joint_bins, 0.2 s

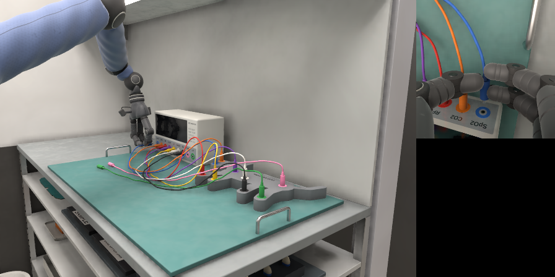R joints 119 -5 -131 70 -76 38 79, 875 36 938, -3 -25 -97, 25 94 -25, 1, tips 0 -14 159, 15 7 161, -15 13 160. Torso joints 554. Base. Camera -10 -1005 1230, 76 61 -19, 63 -78 0

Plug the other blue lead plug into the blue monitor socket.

127 128 128 127 128 127 129 0 128 126 129 128 130 129 128 130 129 128 128 128 128
